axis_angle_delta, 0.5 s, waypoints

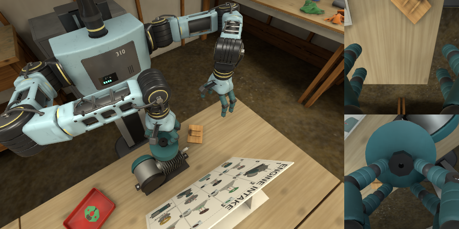R 432 18 231, 0 0 -100, -66 -75 0, 28, tips 19 -22 132, 19 22 132, -19 20 131, -19 -21 131. L 411 267 215, 0 0 -100, -100 0 0, 100, tips 19 58 131, 19 -58 131, -19 -58 131, -19 58 131. Base. Camera 706 -87 723, -54 28 -79, 54 84 -7

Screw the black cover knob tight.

right position: 2.0 0.5 0.0; rotation: 0.00 -0.01 -1.00 68.5; gripper: 0.8; thumb: 0.0 3.4 -1.9; index: 0.0 -4.7 -3.3; middle: 0.0 -4.2 -2.6; ring: 0.0 4.2 -2.6
left position: 0.0 0.0 0.0; rotation: 1.00 -0.08 -0.01 0.1; gripper: 10.0; thumb: 0.0 0.1 0.0; index: 0.0 -0.1 0.0; middle: 0.0 0.0 0.0; ring: 0.0 0.1 0.0
base: 0.0 0.0 0.0
